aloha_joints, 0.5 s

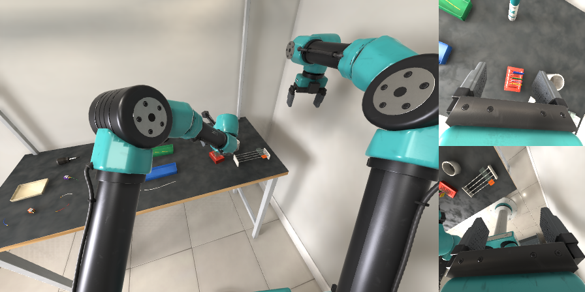R joints -1 27 71 -20 83 13, 647 -397 337, 0 0 -100, -15 -99 0, 94. L joints -30 49 101 -81 50 -62, 704 -36 135, 57 29 -77, 46 -89 0, 83. Camera 54 -8 659, 75 -7 -66, -10 -100 0
[-0.528, 0.855, 1.761, -1.413, 0.866, -1.082, 0.89, -0.026, 0.473, 1.244, -0.353, 1.442, 0.226, 1.00]

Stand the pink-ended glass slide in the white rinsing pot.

[-0.520, 0.917, 1.736, -1.472, 0.843, -1.036, 0.61, -0.026, 0.473, 1.244, -0.353, 1.442, 0.226, 1.00]
